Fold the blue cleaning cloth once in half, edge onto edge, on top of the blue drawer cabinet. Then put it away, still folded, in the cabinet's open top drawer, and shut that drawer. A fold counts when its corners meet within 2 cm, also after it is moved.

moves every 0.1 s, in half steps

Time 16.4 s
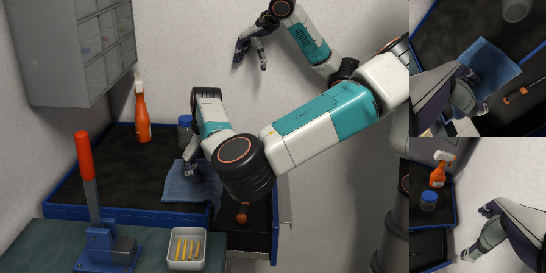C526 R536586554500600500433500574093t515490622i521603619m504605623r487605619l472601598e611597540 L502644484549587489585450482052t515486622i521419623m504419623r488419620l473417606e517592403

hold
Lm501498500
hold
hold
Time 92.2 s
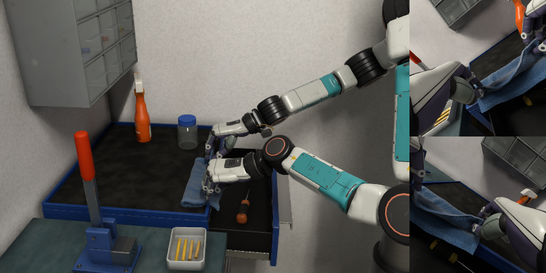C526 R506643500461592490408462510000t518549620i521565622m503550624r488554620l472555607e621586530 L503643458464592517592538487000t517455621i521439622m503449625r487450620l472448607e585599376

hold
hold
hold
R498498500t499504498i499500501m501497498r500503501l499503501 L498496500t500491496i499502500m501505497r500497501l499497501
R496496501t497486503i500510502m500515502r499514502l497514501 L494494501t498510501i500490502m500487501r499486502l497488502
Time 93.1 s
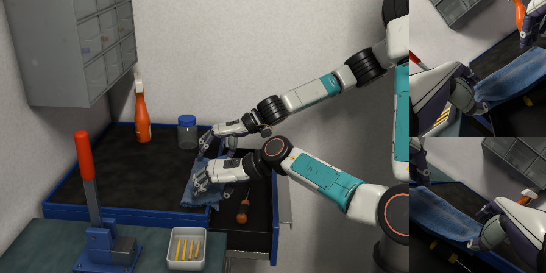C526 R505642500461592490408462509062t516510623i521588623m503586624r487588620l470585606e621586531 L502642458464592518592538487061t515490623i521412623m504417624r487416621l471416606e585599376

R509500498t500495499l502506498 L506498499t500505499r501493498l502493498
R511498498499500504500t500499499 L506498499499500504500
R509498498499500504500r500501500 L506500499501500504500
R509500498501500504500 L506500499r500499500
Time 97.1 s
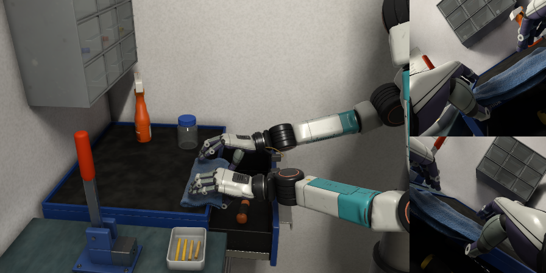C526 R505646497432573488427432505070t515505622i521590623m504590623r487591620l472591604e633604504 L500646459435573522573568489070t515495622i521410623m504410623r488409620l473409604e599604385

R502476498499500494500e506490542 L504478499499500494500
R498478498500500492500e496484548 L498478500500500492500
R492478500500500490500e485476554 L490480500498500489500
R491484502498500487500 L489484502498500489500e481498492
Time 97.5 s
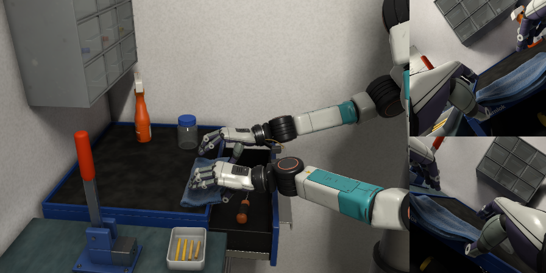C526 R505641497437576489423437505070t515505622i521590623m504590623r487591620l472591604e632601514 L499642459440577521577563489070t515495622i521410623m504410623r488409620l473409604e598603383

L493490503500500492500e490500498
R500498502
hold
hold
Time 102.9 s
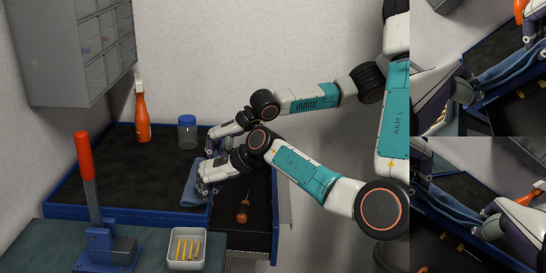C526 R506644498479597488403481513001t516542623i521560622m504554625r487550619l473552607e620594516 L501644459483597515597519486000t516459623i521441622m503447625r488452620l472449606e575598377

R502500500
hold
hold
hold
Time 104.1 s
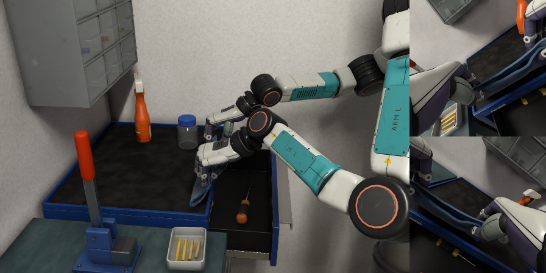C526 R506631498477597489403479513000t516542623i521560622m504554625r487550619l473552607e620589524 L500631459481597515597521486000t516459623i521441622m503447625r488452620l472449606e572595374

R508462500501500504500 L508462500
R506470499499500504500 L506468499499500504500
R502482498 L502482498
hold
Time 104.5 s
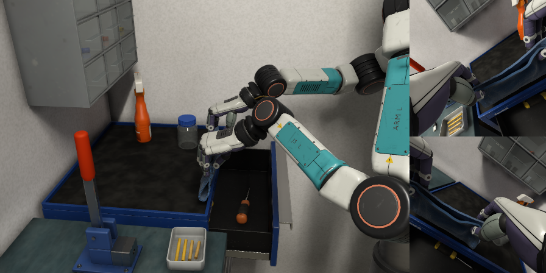C526 R507625498475596489404476513000t516542623i521561622m504554625r487550619l473552607e621589526 L501625459478596515596524486000t516459623i521441622m503447625r488452620l472449606e572595373

hold
hold
L502498500
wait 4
R524502511501500504500 L522502511502500502500
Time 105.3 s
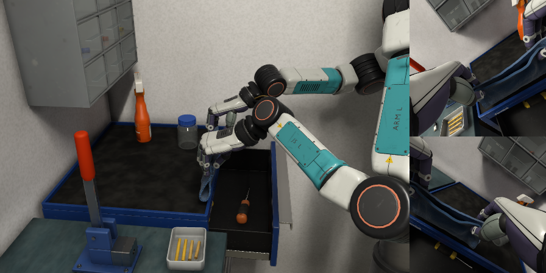C526 R507625498474596489404476513000t516542623i521561622m504554625r487550619l473552607e621589526 L502625459478596515596525486000t516459623i521441622m503447625r488452620l472449606e572595373

R546506524503500507500 L544506523503500507500
R557510532500500508500 L555510531502500509500e541522518
R553516533500500508500 L553516533500500508500e539522520
R540530533501500506500 L541528531500500508500e538522524
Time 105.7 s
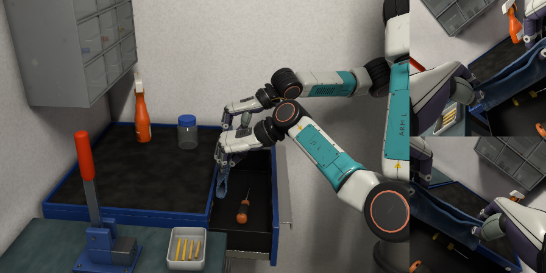C526 R518628505469594490405470513000t516542623i521561622m504554625r487550619l473552607e634594531 L512628466472595516594530486000t516459623i521441622m503447625r488452620l472449606e580599377

R531542531501500506500 L531542531502500509500e538520526
R520556531500500508500 L520556531503500507500e533518527
R512566531500500508500 L512564531501500506500e527518530
R505568525501500506500 L505568527501500506500e520516531
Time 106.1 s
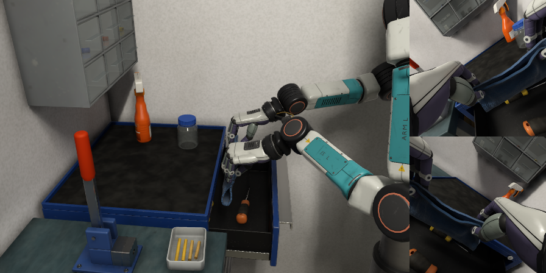C526 R522641512463592490407465512000t516542623i521561622m504554626r487550619l473552607e642596531 L516640473467593517592536487000t516459623i521441622m503447625r488452620l472449606e587604383

R500566522501500504500 L502568521501500504500e515514527
R499562516502500502500 L501562516502500502500
R498558512 L498558512
R496558507 L496558507
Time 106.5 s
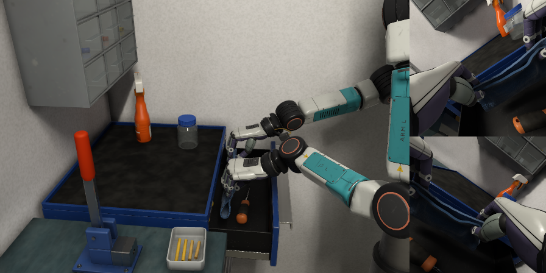C526 R521654515462592491408463512000t516542623i521561622m504554626r487550619l473552607e641598528 L516654476465592517592537487000t516459623i521441622m503447625r488452620l472449606e590607389

R497556505 L497556505
R504550503499500496500 L504550503499500496500
R510544500498500489500 L510544500498500489500e495502507
R519536498497500483500 L519536498497500483500e490498500
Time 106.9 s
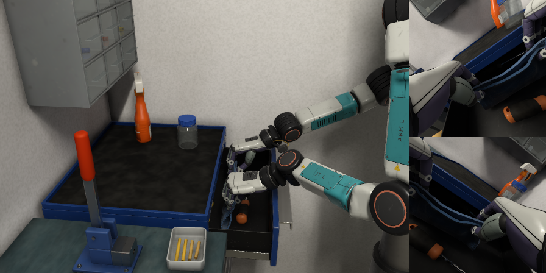C526 R523665515467594490406468512000t516542623i521561622m504554626r487550619l473552607e637598526 L517665477470594517594532486000t516459623i521441622m503447625r488452620l472449606e590608393

R525528497498500479500 L525528495496500479500
R529526498497500473500 L530524494495500473500
R529522496496500469500 L529522496496500471500
R527520495496500469500 L525520497496500469500
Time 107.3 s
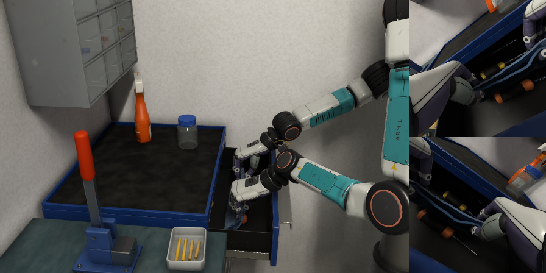C526 R530671515487598488402488513000t516542623i521561622m504554625r487550619l473552607e635595529 L524671476490599514598512486000t516459623i521441622m503447625r488452620l472449606e588607392

R524518495496500469500 L523518496496500469500
R521516496496500469500e465474513 L521516496494500468500l500501500
R519516498495500466500 L519516496495502466500t501485494
R516518499495500466500 L517518497495502466500
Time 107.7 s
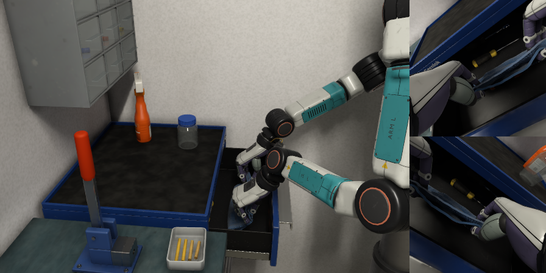C526 R535675514511598484402513513000t516542623i521560622m504554625r487550619l473552607e628590532 L529675475514598510598487485000t516459623i521442622m503447625r488452620l472450606e583607393

R515518495496500469500 L515520497494500468500
R513518496497500473500 L511520498495500475500
R506520499496500479500 L506520499496500479500
R502522500498500481500 L502520498498500481500
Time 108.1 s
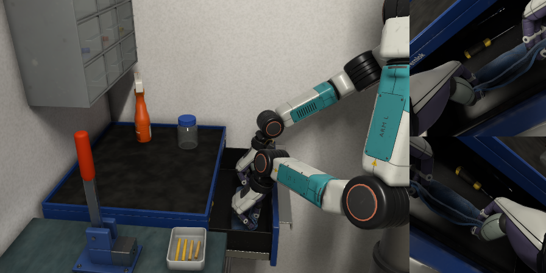C526 R538680513529594481406532512000t516542623i521560622m504554625r487550619l473552607e619587527 L532680475533594507594469486000t516460623i521442622m503447625r488452620l472450606e578607395

R500520500499500484500 L500520498497500483500
R500510500500500490500 L500512498498500489500m501509496
Lt501484494
hold
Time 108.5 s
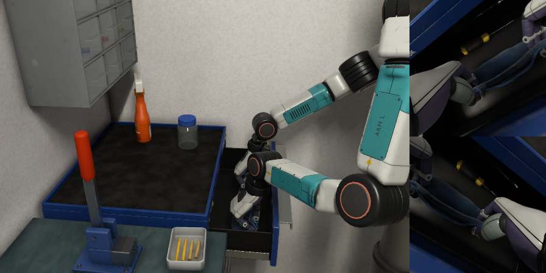C526 R538681513535592481408537512000t516542623i521560622m504554625r487550619l473552607e614586522 L532681474539592507592462486000t516460623i521442622m503447625r488452620l472450606e575607397

Li499504499
hold
hold
R504498501t500507496i499500500m500497497r500506501l499505501 L502500498t500492496i500499500m501503497r499495501l499495501
R504498499t499493499i500506501m500509499r500510501l499512502 L504498499t499506498i500492501m500491498r499486501l498487502
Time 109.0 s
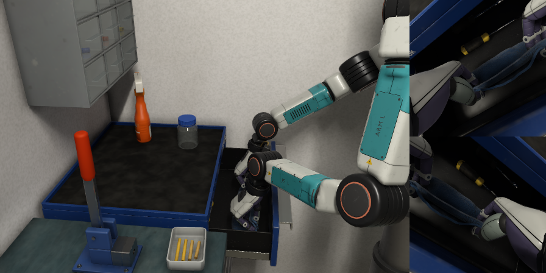C526 R538681513535592481408537512001t516542623i521560622m504554625r487551619l472553607e614586522 L532681474539592506592463486000t516459623i521442622m503447625r488451620l472449606e576607397

R504498499t499484499i500510500m500511497r500518500l499515501 L504498499t499515499i500488501m501485499r500481500l500481502
R504498499t498482500i500510501m500516499r501513500l501515500 L506498499t499517500i500488501m500483499l501484501
R504496499i500509500m500511499r501508499 L506496499i500489500m500489499
R504496499t500495500i500507500m500507500r500506500l501506500 Lt500505500i500492500r500494499l501494500
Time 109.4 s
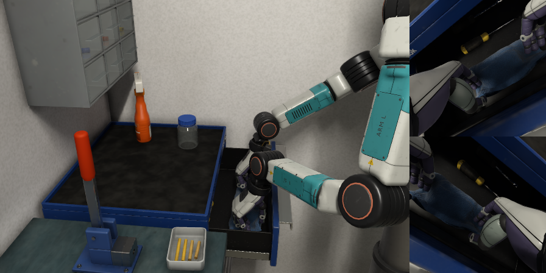C526 R539681513535592481408537512029t515525622i521570623m504569623r488567620l472571608e616587524 L534681474539592506592463486030t515475622i521430623m504430623r488432620l472430608e576607396

R504496499t500499500m500504500 L504498501m500499499
R504498499m500503500 L504498499i501497500
R504498501m500501500 L506496499
R504496499i499500500 L504496499i501500500
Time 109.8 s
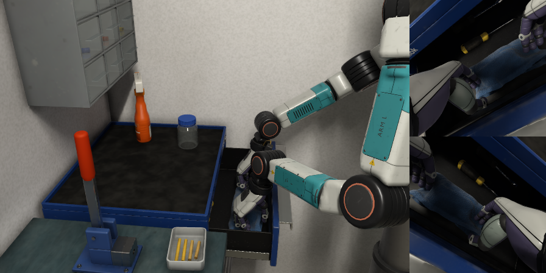C526 R540680513535592481408537512034t515524622i521574623m504572623r488571620l473573608e617587525 L534680474539592506592463486035t515476622i521425623m504429623r487428619l473427608e577607396

R504496499t500502500i500502500r500499500l500501500 L504496501
R504498499t500507499i500498500m500499500r500497500l500497500 Li500502501
Rt501511497i500495499m500497499 L502498500
Rt501511497i500493499m500497499l500497500 Li500502500
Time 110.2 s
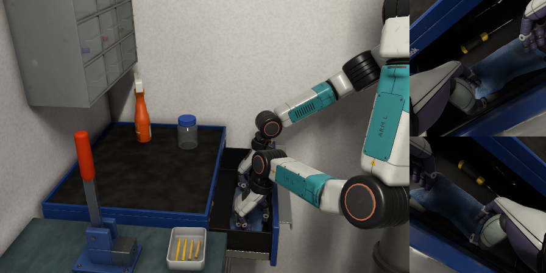C526 R541680513535592482408537512027t515530621i521573623m504571623r488569620l473571608e618587526 L535680474539592506592462486034t515476622i521427623m504429622r487428619l473427608e577607396

R500498500t500494501i500499500m500500501r500502500l500502500 Li500502500
Ri500501501m500501501r500503500l500503500 Li500502500
hold
hold
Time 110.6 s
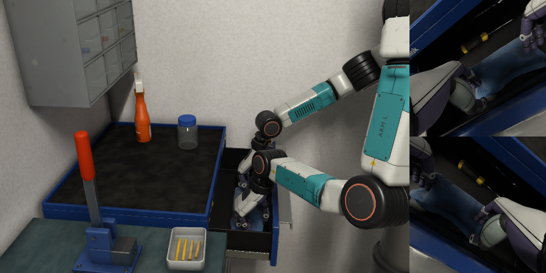C526 R541680513535592481408537512031t515525622i521571623m504571623r488571620l472573608e618587526 L535680474539592506592462486033t515476622i521429623m504429622r487428619l473427608e577607396

Li500501499
R500490500 L500490500
R498474500 L498474502
R494460501 L496462499i500499500e488494487
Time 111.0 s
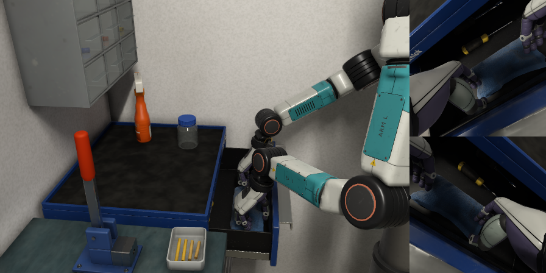C526 R541677513535592481408537512032t515524622i521571623m504571623r488572620l472573608e619586528 L535677474539592506592463486032t515476622i521430622m504429622r487428619l473427608e577607395

R489456502500500498500 L496456499500500502500
R480450508503498495500 L496448497
R469440512507496493500 L497436493501502504500
R464434519510494492500 L502428490501504506500
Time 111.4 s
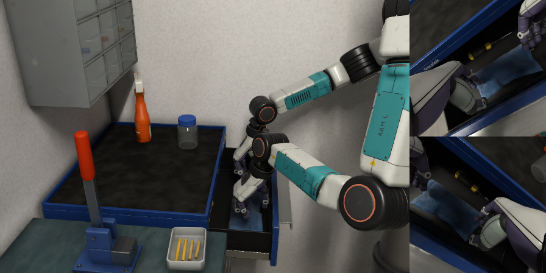C526 R536666515538591485409540512032t515524622i521571623m504571623r488572620l472573608e616582531 L534666474537593507592465486033t515476622i521429623m504429622r487428619l473427608e575605392

R466434528510494490500 L504424489500506508500
R474438540508494489500e464454507 L518432489502506511500
R487446555508492491500e476458518 L539450487501506515500
R497452567507492493500e487464522 L560470486498508518500
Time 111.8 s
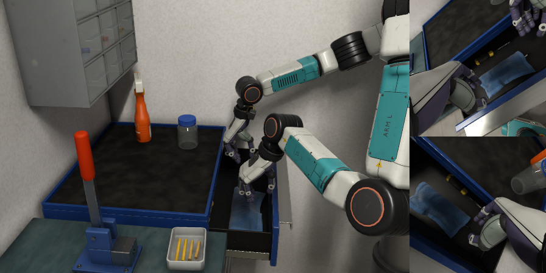C526 R531653524545589493411545510032t515524622i521571623m504571623r488572620l472573608e608573532 L538652471529596506594473482033t515476622i521429623m504429622r487428619l473427608e577603385

R502454572505492495500 L575484484500510520500
R502456572505492495500 L583492484500510520500
R500458569505492495500 L583494482500508520500e554484464
R500462559503492495500 L573494484500508518500
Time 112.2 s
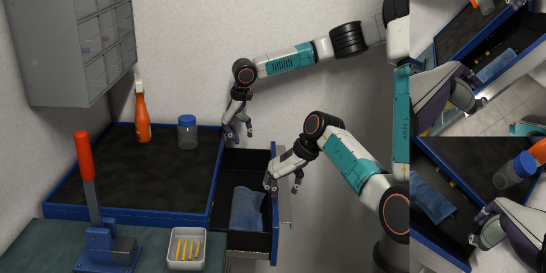C526 R531643540548587499413548507032t515524622i521571623m504571623r488572620l472573608e607566537 L554649467513599504596488475033t515476622i521429623m504429622r487428619l473426608e588601377

R501470545503494496500 L557496489499506514500
R501482527 L536498493500504508500
L515498497
hold
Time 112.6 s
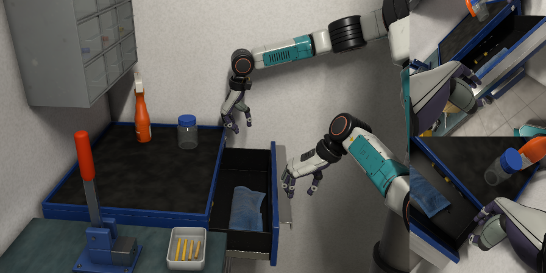C526 R531639546550587501413550505032t515524622i521571623m504571623r488572620l472573608e606563538 L562648466506600504596495472033t515476622i521429623m504429622r487428619l473426608e594598374

hold
hold
hold
L515506507497496504500t500498500m500501500r500502500
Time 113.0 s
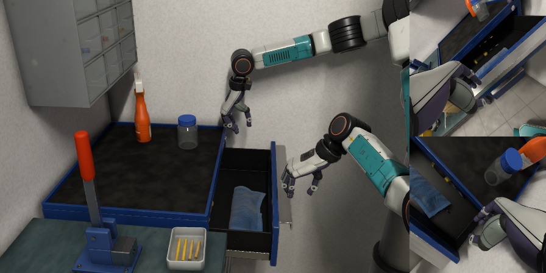C526 R531639546550587501413550505032t515524622i521571623m504571623r488572620l472573608e606563538 L562649466506600504596495472033t515476622i521429623m504429622r487428619l473426608e594599374

L529514516497492505500t500495500i500503500m500504500r500505500l500503500
L542520527498490508500t500495500
L543526531498490508500t500495500i500503500m500504500r500505500l500503500
L533538527498490508500t500496500i500503500m500504500r500505500l500504500e533516539
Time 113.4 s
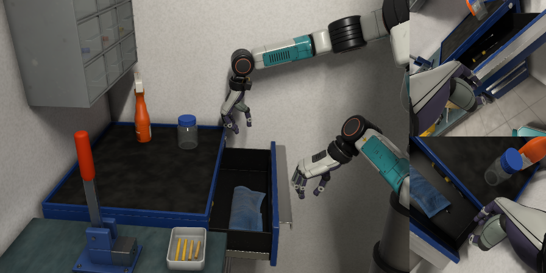C526 R531639546550587501413550505032t515524622i521571623m504571623r488572620l472573608e606563538 L571654472500600502598500479023t515471622i521432623m504433622r487434619l473430608e604602381

L520550522498492508500t500496500i500503500m500504500r500505500l500504500e515514536
L512556521499494506500t500496500i500503500m500504500r500505500l500504500e488516530
L506554520499494504500t500496500i500503500m500504500r500505500l500505500e478516528
L497542514499496504500t500496500i500503500m500504500r500505500l500505500e485512524
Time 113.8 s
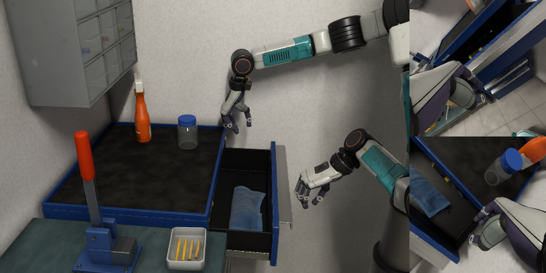C526 R531639546550587501413550505032t515524622i521571623m504571623r488572620l472573608e606563538 L572666476496600501599504484014t515466622i521436623m504438622r487441619l473436608e603605389

L490526510t500496500i500503500m500504501r500505500l500506500
L482514507500498502500t500496500i500504499m500504500r500505500l500506500
L476506505t500496500i500504499m500505500r500505500l500506499
L471502504t500496500m500505500r500504500l500506499
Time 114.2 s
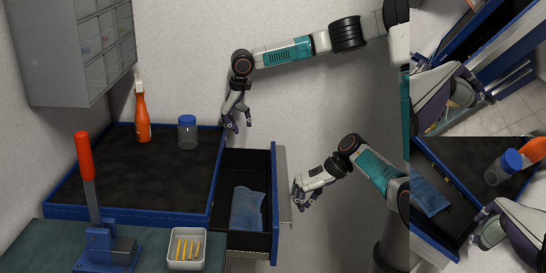C526 R531639546550587501413550505032t515524622i521571623m504571623r488572620l472573608e606563538 L569669478494600500599506486003t516461622i521441622m504446622r487447620l473443607e601607392

L467500504t500496500i500500501m500504500
L458500506502500502500t499496500m500501501l500501500
L450500506501500504500m500500501
L439500508501500504500i500502500l500501500e480504510
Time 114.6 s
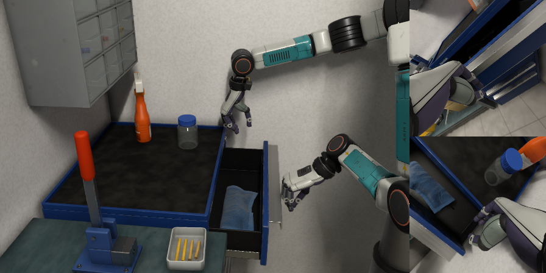C526 R531639546550587501413550505032t515524622i521571623m504571623r488572620l472573608e606563538 L559669479492600501599508486000t515458622i521440622m504450622r487448619l473445607e598608393

L435498507501500504500i500504499l500501500
L435498509501500506500i500505499
L435498509501500506500i500504499
L433498509501500506500i500503499
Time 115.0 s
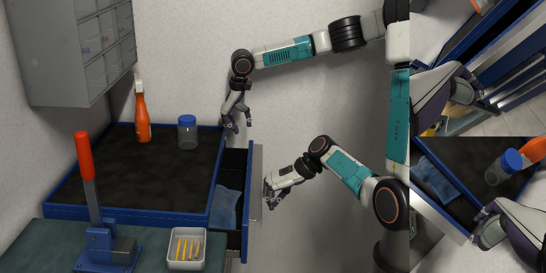C526 R531639546550587501413550505032t515524622i521571623m504571623r488572620l472573608e606563538 L546669481488599502598512486000t515458623i521445621m504450623r487448619l473446607e592609396

L433498509501500506500t500498499i499500500m500499500
L437496508501500506500t500494498i500501500m500499500
L445496507501502504500
L456498505501500504500
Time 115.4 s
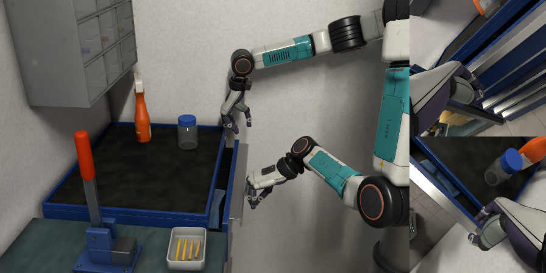C526 R531639546550587501413550505032t515524622i521571623m504571623r488572620l472573608e606563538 L534669483484599502598516486000t515456622i521445621m504450622r487448619l473446607e586609398

L467498504
L481498502
hold
Lm500501500
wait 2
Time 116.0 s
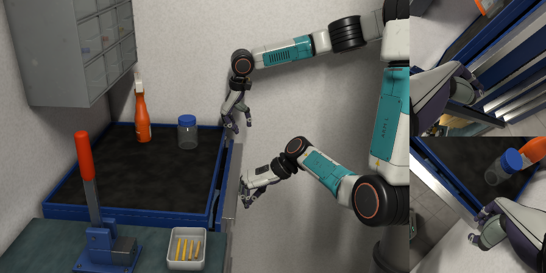C526 R531639546550587501413550505032t515524622i521571623m504571623r488572620l472573608e606563538 L530669483483598502598517486000t515456622i521445621m504450623r487448619l473446607e584609399

L494498501t500496498
L487500502
L481500502e482498500
L481500502t500495498
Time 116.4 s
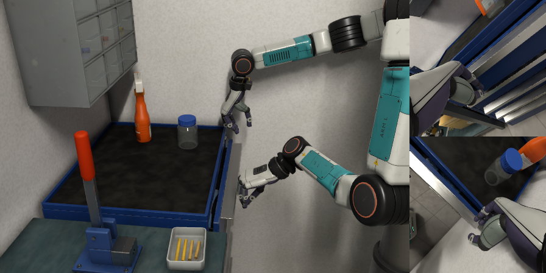C526 R531639546550587501413550505032t515524622i521571623m504571623r488572620l472573608e606563538 L528669483483598502597517486000t515456622i521445621m504451623r487448619l473446607e582609400

L481500502i500502499
L481500502500502500500
L481500502
L483498503500500500500
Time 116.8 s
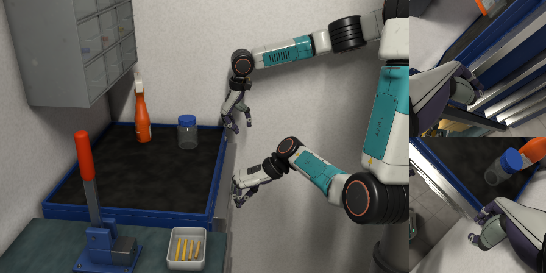C526 R531639546550587501413550505032t515524622i521571623m504571623r488572620l472573608e606563538 L524669484482598503597518485000t515456622i522445621m504450623r487448619l473446607e579609401

L485498501
L489500502
L494500501
hold
